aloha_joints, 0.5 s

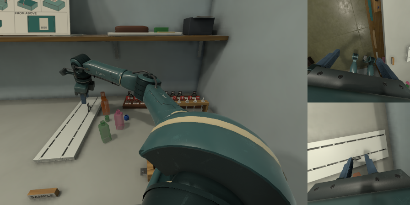R joints 88 53 -74 57 -109 80 -28, 626 -497 95, 38 -14 -91, 45 -83 32, 35. L joints 129 25 -114 69 124 -98 39, 520 169 247, 0 0 -100, 0 -100 0, 110. Torso joints 253. Base. Head -67 29. Camera 65 -83 407, 34 -80 -49, -92 -39 0
[2.250, 0.434, -1.985, 1.204, 2.168, -1.708, 0.683, 1.00, 1.544, 0.922, -1.294, 0.998, -1.894, 1.396, -0.484, 0.32, 0.253, 0.000, 0.000, 0.000, -1.166, 0.509]

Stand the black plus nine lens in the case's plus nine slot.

[2.249, 0.434, -1.985, 1.204, 2.168, -1.708, 0.683, 1.00, 1.539, 0.919, -1.294, 0.989, -1.894, 1.388, -0.491, 0.32, 0.253, 0.000, 0.000, 0.000, -1.166, 0.509]
